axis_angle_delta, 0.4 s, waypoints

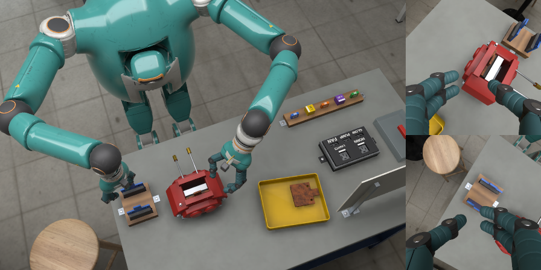R 510 -198 1067, -7 -8 -99, -59 81 -3, 18, tips 0 -18 145, 12 17 147, -12 17 147. L 573 85 1036, 17 -47 -87, -86 -49 10, 40, tips 0 29 146, 12 -28 147, -12 -28 147. Base. Camera 964 -56 2128, -45 11 -89, 33 94 -5

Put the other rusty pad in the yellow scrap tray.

right gripper: 1.8; thumb: 0.0 -0.1 0.0; index: 0.0 0.0 0.0; middle: 0.0 0.0 0.0
left position: -1.3 -5.8 -1.1; rotation: 0.33 -0.27 -0.91 25.4; gripper: 4.0; thumb: 0.0 0.0 0.0; index: 0.0 -0.1 0.0; middle: 0.0 0.0 0.0
base: 0.0 0.0 0.0
